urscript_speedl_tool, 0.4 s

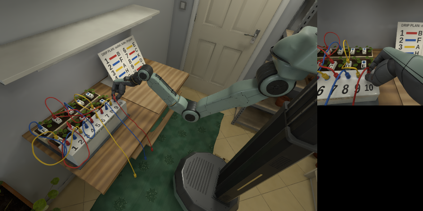R -207 656 677, -36 85 -39, -67 5 74, 0, tips 20 44 148, 22 69 150, 8 54 77, -13 51 68. Base. Camera 1613, 6 72 69, 100 -9 0

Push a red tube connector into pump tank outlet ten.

speedl(in_tool([-0.011, 0.000, 0.015, 0.01, -0.01, 0.01]), a=5)
rq_move(255)
set_thumb([0.000, 0.000, 0.000])
set_index([0.000, 0.000, 0.000])
set_middle([0.000, 0.000, 0.000])
set_ring([0.000, 0.000, -0.003])
set_base([0.000, 0.000, 0.000])
